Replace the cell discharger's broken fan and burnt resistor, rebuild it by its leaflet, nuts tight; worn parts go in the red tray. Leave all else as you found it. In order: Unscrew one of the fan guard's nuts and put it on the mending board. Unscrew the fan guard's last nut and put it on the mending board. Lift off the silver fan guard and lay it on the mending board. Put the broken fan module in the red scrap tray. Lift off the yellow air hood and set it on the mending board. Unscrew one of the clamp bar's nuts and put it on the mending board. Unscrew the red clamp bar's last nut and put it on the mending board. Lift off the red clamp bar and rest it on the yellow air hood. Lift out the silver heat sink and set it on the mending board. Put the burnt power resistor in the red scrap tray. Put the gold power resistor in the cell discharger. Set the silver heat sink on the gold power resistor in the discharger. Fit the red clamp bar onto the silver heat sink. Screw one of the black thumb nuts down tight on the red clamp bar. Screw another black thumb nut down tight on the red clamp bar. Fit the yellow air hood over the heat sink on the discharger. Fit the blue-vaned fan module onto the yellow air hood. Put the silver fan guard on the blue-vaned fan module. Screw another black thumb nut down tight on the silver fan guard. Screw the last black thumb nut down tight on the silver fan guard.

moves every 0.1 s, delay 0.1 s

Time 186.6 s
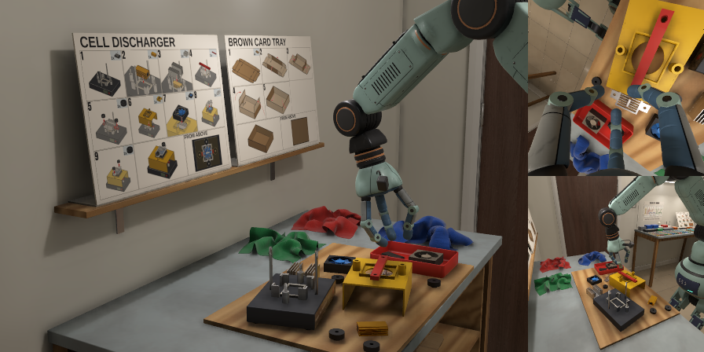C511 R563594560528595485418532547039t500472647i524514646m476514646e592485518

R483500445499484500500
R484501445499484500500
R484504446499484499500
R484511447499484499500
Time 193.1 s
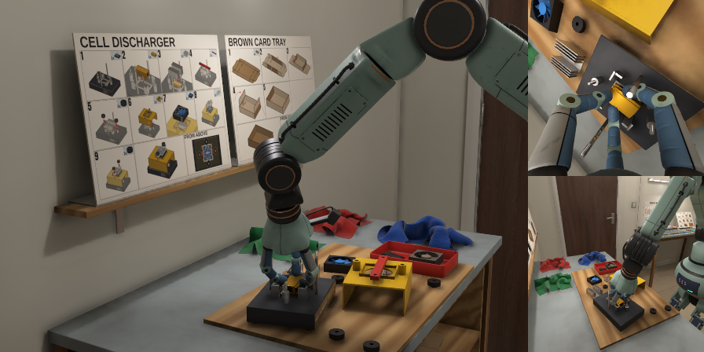C511 R512606539512591538473540413021t500486643i520507646m481506646e569493495

R500505500
hold
hold
Ri489499496
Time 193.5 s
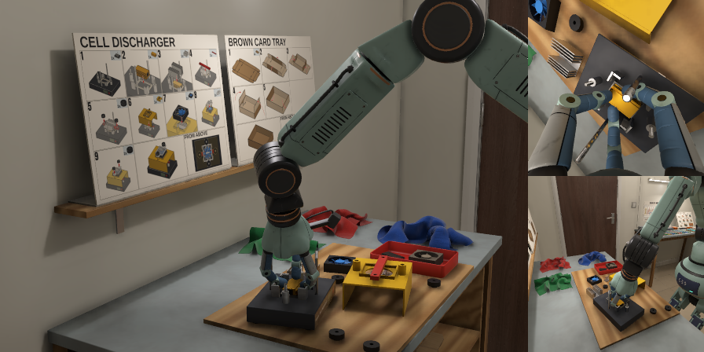C511 R512607538512592538473540413021t500485644i520507645m481506645e568494495

hold
Ri492499497m508499497
Ri497500499m503500499
R500500500t500499500i501501500m499501500
Rt500496500i503502500m497502500
Rt500494500i504503500m496503500
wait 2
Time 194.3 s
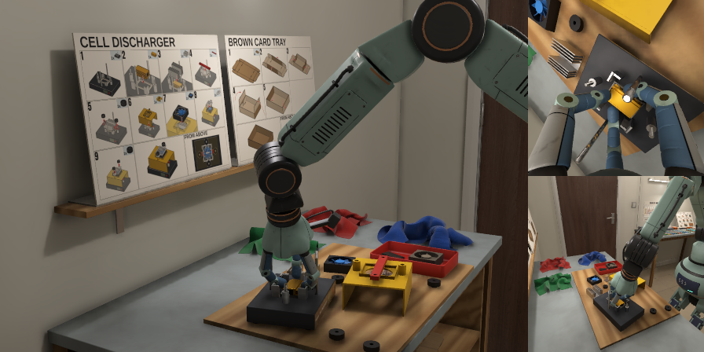C511 R512607538512592538473540413029t500481644i524508645m478507645e568494495

R500492500m498501500
R500482500m499501500
R500472500t500498501i499501500m500502500
R500464500t500496502i499502501m500503501
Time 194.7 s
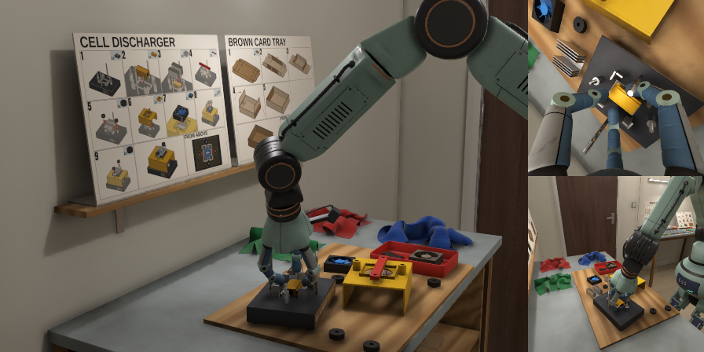C511 R512604538512591539473540413033t500479644i525510646m476509645e570492495

R500460500t500495502i499503501m500503501
R500460501t500496502m500503501
R500468504t500497501i499502500
R501477509499500500500t500492501i505504500m495504500
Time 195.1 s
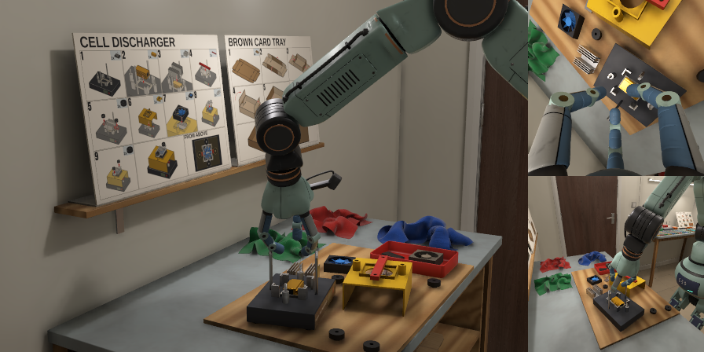C511 R512587538512592538473540413037t500475646i524512646m476512646e576485493

R504492519497500501500t500481500i515510500m484510500
R506506529496500501500t500479500i518511500m482511500
R507518537495501501500
R507526541495501502500
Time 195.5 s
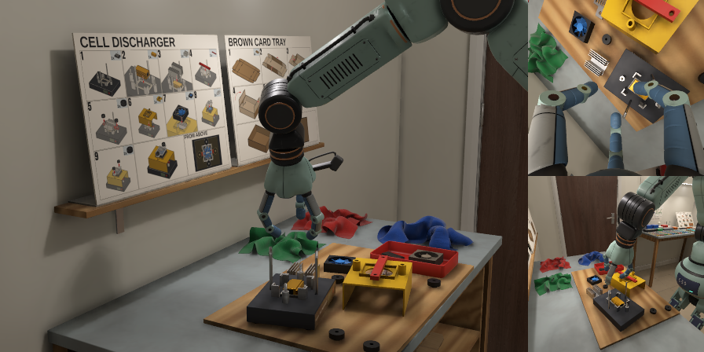C511 R514584548511593534473536411072t500455647i538522647m462522647e578486499

R507529541495500503500
R508530541494500502500
R508528540495501502500
R507525536496501502500
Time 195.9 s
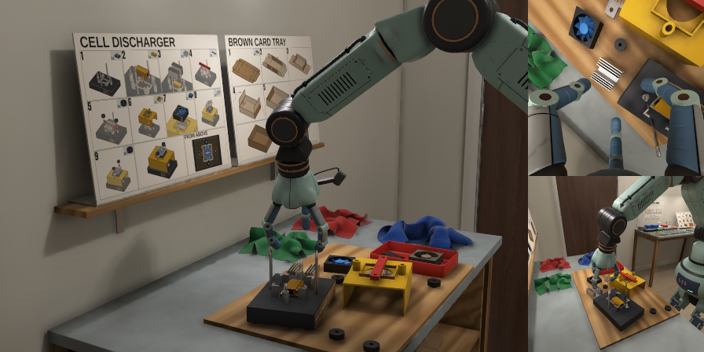C511 R517595563509596527471528408081t500451646i542524646m458524647e576492508

R505518526497500502500
R503512516498500501500
R502506508
hold
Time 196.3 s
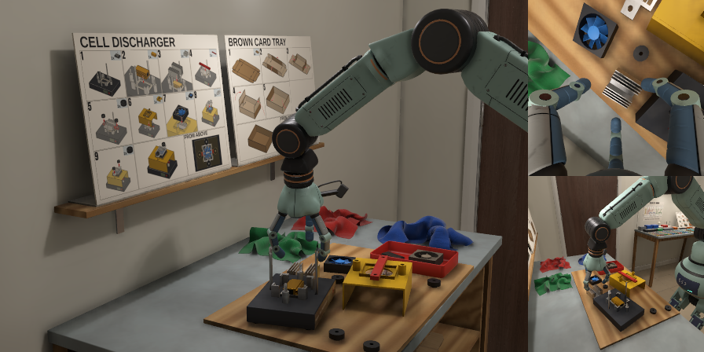C511 R519604576507597521470522407081t500451646i542524646m458524647e575500517

hold
hold
hold
R500506499
R500512499
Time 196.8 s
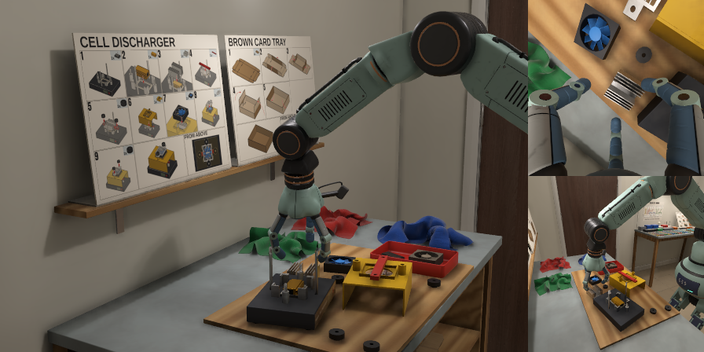C511 R519604576507597522470523407081t500451646i542524646m458524647e575500517

R500515499
R500515499
R500513500
R500511500t500506500i495497500m505497500
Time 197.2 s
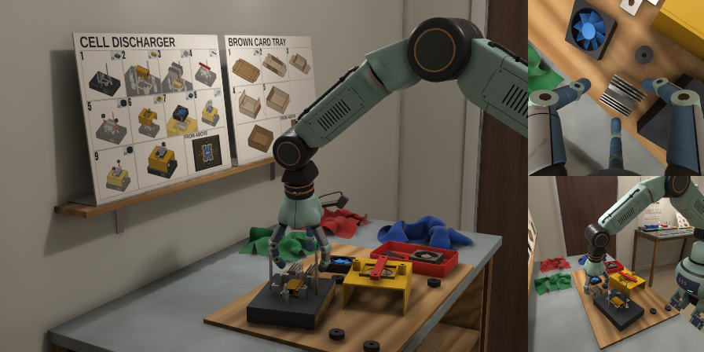C511 R519610575507597521470523407081t500451646i542524646m458524647e573503518

R500506500t500512500i490494500m510494500
R499502499t500512500i490494500m510494500
R499500498t500512500i490494500m510494500
Rt500500499i499500500m501500500
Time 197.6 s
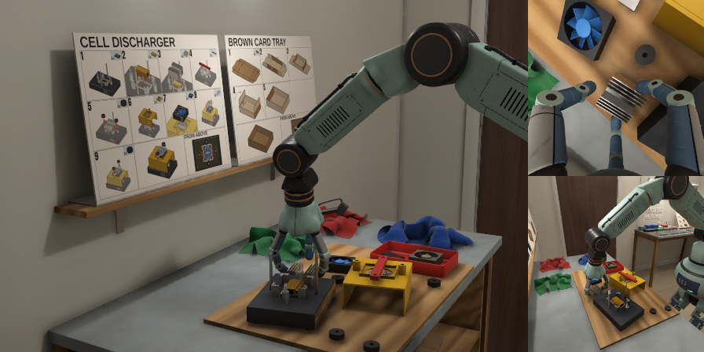C511 R519613575507597522470523407064t500461646i535520647m465520647e573504518

R499500498t500501499i495498498m505498498
Rt500503498i490496497m510496497
Rt500507498i487494496m513494496
R500500500i488495497
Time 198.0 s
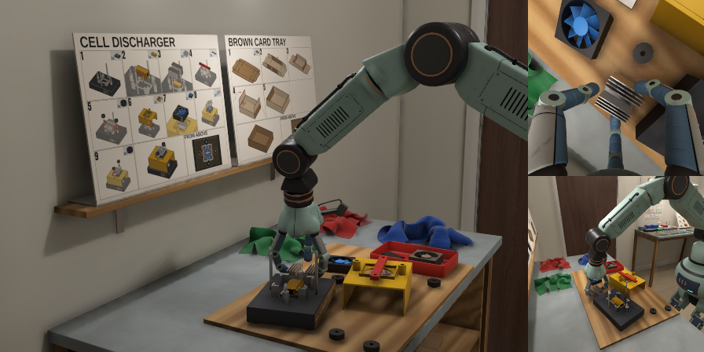C511 R519613575507597522470523407058t500465645i534518646m466518646e573504517

Rm512496497
Rt500501500
hold
R500498500
R500492500
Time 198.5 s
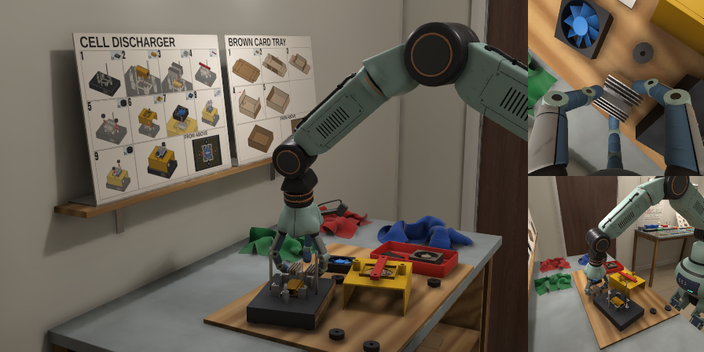C511 R519613575507597522470523407053t500471644i534515646m467515646e573504517

R500485498
R499477493
R497471485
R495466474
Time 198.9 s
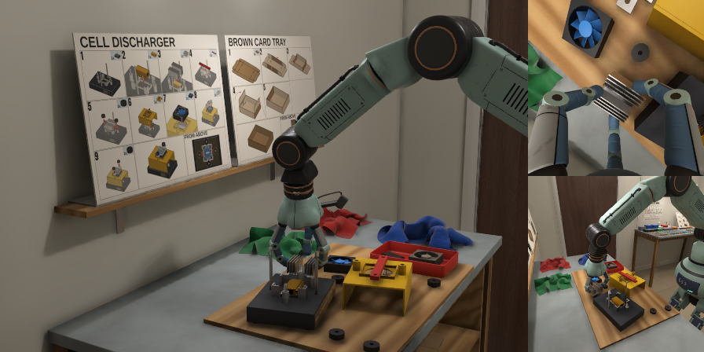C511 R519607573507597522470523407053t500471644i534515646m467515646e574500516

R494464465
R493462461501500500500
R493464463
R493467465
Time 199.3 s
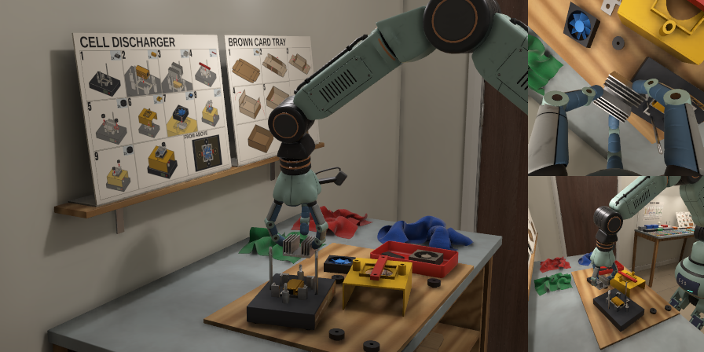C511 R516589558507597523470524408052t500471644i534515646m467515646e579487504

R494476467500499499500
R493491466
R493506466501500500500
R495521475
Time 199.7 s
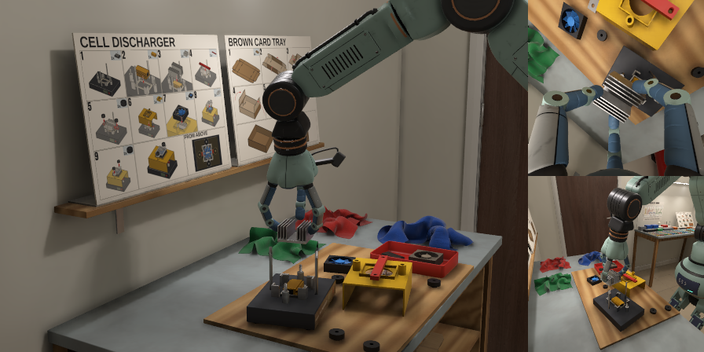C511 R513582543507597524471525408052t500471644i534515646m467515646e580483497

R498528486
R499526495
R500519498
R500509500
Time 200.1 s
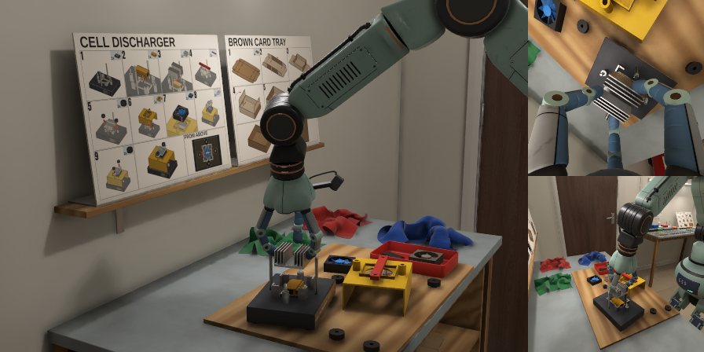C511 R512592538507597524470525408052t500471644i534515646m467515646e577486496

hold
hold
hold
hold
hold
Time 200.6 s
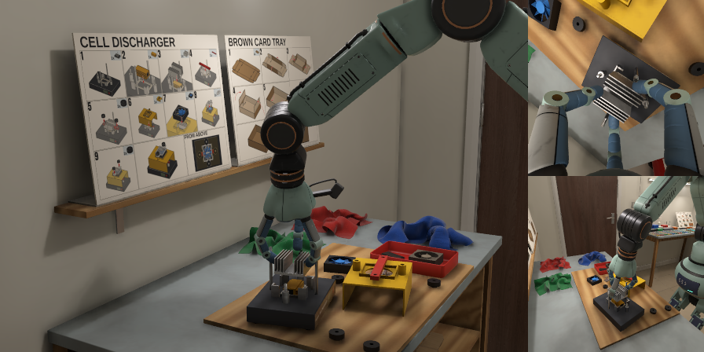C511 R512594538507597524470525408052t500471644i534515646m467515646e576486497

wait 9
R500501499500500499500
R500504499500500498500
R500505499
R500505500501499498500
R500505500
